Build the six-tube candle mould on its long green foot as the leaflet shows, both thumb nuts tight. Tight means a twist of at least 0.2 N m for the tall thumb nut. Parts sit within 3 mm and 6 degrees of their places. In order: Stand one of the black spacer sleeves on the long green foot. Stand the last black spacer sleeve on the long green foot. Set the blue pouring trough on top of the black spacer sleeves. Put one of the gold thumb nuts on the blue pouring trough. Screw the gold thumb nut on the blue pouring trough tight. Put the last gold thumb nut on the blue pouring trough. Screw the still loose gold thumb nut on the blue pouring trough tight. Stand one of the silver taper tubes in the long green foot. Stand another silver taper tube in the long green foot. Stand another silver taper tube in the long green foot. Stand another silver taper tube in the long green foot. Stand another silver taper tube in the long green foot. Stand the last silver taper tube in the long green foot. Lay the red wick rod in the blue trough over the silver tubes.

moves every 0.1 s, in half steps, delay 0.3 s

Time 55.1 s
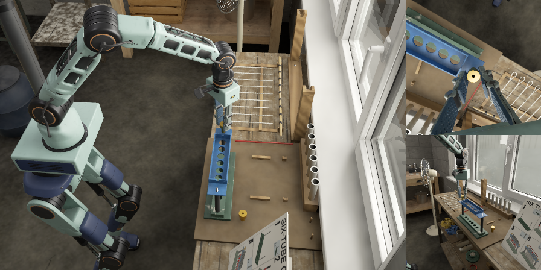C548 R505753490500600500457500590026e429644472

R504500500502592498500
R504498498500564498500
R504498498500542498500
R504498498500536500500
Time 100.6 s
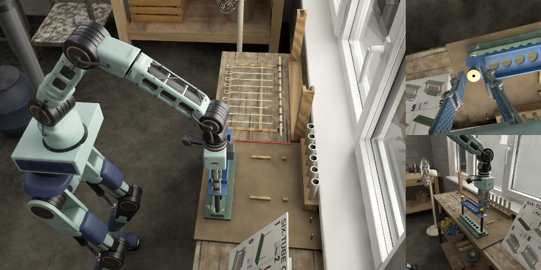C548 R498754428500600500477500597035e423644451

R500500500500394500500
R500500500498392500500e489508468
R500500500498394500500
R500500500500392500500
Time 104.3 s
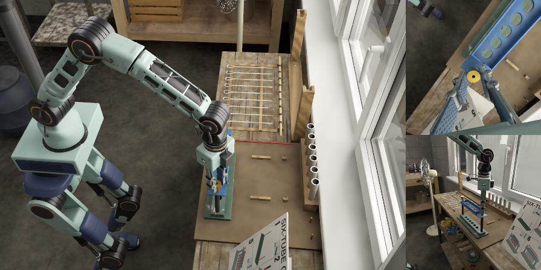C548 R498754428500600500582500557026e426644459

R502500496500608500500
R502500496500608500500
R502500496498606500500
R502500496500608502500
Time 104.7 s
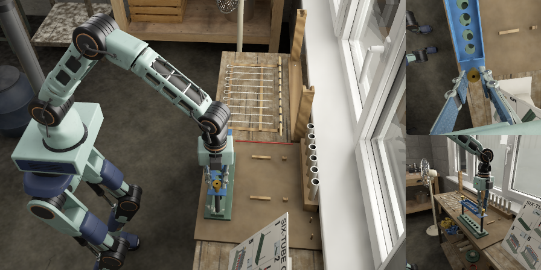C548 R498754428500600501598500479026e428644464

R502500496500608502500
R500500496500608500500
R500500496500608500500
R500500498500584500514
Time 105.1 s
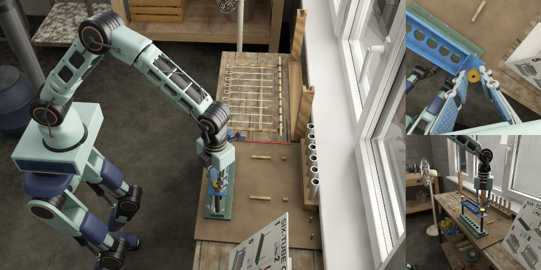C548 R498754428500600501551500414026e431645470

R500500498500540502509
R500500498
hold
R500500500498476500500
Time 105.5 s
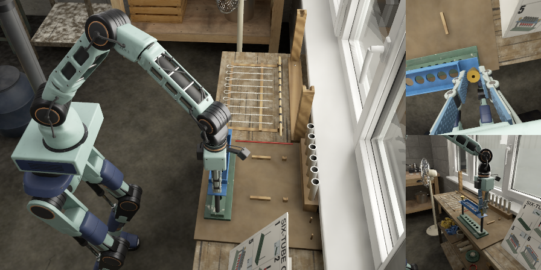C548 R498754428501600500486500401030e432647474

R500500500498432500500
R500500500500402500500
R500500500500394500500
R500500500500392500500
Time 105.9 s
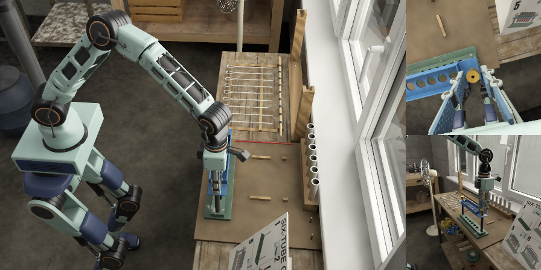C548 R498754428500600499499499400035e432646473

R500500500498392500500
R500500500498392498500
R498500500500392500500
R498500500500392500500
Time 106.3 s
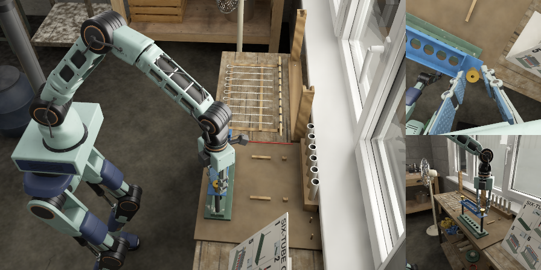C548 R498754428500600500572500431035e429645468

R500500500500392500500
R500500500500392500500
R500500500500392500500
R500500500500392500500e487500470
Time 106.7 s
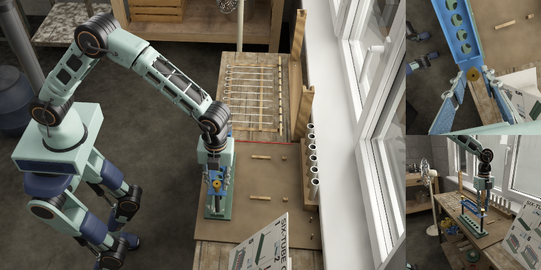C548 R498754428500600500600500505035e427644462

R500500502498392500500
R500500500498392500500
R500500500500392500500
R500500500500392500500
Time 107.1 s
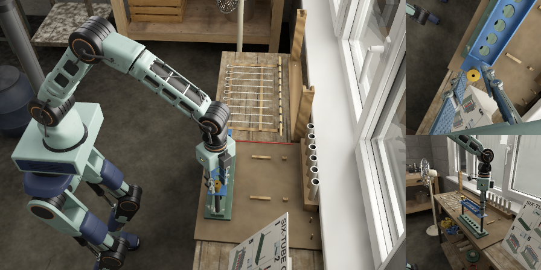C548 R498754428500600500564500577035e424644456

R500500500500392500500
R500500500500390500500
R500500500500392500500
R500500500498392500500
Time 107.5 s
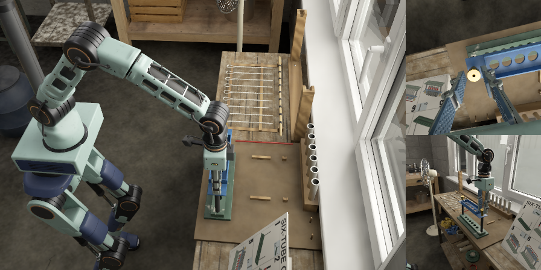C548 R498754428500600500487500599035e423644451

R500500500498392500500
R500500500500394500500
R500500500500392500500
R500500500500392500500e489510466
